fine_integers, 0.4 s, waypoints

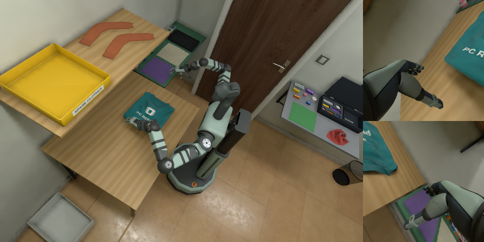R 477 -350 161, 19 3 -98, 96 18 20, 81, tips 13 -11 103, 18 89 104, 3 90 105, -10 90 102. L 554 228 168, 20 -5 -98, -94 26 -21, 81, tips 13 11 103, 18 -88 105, 3 -90 106, -11 -90 102. Base. Camera 222 875 1429, 3 -55 -83, -91 -35 20
47683,-34973,16102,19193,23129,2280,8060,1294,-1062,10322,1771,8918,10420,285,8977,10547,-1027,9038,10170,55351,22753,16823,-18233,23852,-2469,8060,1278,1051,10317,1815,-8765,10476,338,-8978,10575,-1066,-9047,10244,0,0,0

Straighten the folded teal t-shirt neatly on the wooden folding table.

47208,-34806,16462,19148,23078,2324,8011,1311,-1035,10353,1759,8858,10456,292,8911,10542,-1020,8964,10214,54856,22926,17086,-18214,23817,-2542,8060,1307,1028,10337,1815,-8929,10467,343,-8999,10572,-1054,-8955,10250,-25,-52,6
